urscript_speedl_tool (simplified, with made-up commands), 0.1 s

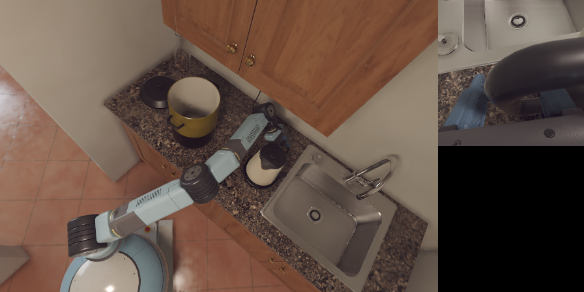R 427 1002 492, 59 64 -50, -65 0 -76, 58. Camera 1123, 10 89 44, 99 -11 0

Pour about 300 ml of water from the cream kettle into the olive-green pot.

speedl(in_tool([0.000, 0.000, 0.000, 0.00, 0.00, 0.00]), a=5)
rq_move(98)
